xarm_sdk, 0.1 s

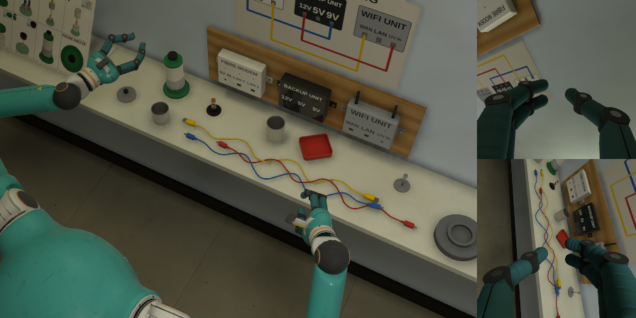R 523 -315 239, 60 63 -50, 65 -1 76, 22, tips 0 -20 146, 12 19 146, -12 19 146. L 607 293 362, 99 -12 8, 8 91 41, 22, tips 0 20 146, 12 -19 146, -12 -19 146. Base. Camera -226 -665 1567, 47 35 -81, 59 -80 0
right.set_servo_cartesian([523.0, -314.8, 239.3, 123.3, -24.5, 121.2])
right.set_gripper_position(148)
right.move_thumb(0.0, -20.1, 145.5)
right.move_index(11.5, 18.9, 146.3)
right.move_middle(-11.5, 18.9, 146.3)
left.set_servo_cartesian([606.8, 293.5, 361.8, 79.1, 65.4, 73.2])
left.set_gripper_position(147)
left.move_thumb(0.0, 20.1, 145.6)
left.move_index(11.5, -18.7, 146.5)
left.move_middle(-11.5, -18.7, 146.5)
base.move(0.0, 0.0, 0.0)

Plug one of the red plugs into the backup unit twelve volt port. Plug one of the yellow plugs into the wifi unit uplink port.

right.set_servo_cartesian([523.6, -314.0, 240.0, 124.1, -21.5, 118.4])
right.set_gripper_position(149)
right.move_thumb(0.0, -20.3, 145.0)
right.move_index(11.5, 19.3, 146.4)
right.move_middle(-11.5, 19.3, 146.4)
left.set_servo_cartesian([604.1, 303.2, 352.0, 89.8, 72.9, 86.2])
left.set_gripper_position(148)
left.move_thumb(0.0, 20.4, 145.7)
left.move_index(11.5, -19.1, 146.6)
left.move_middle(-11.5, -19.1, 146.6)
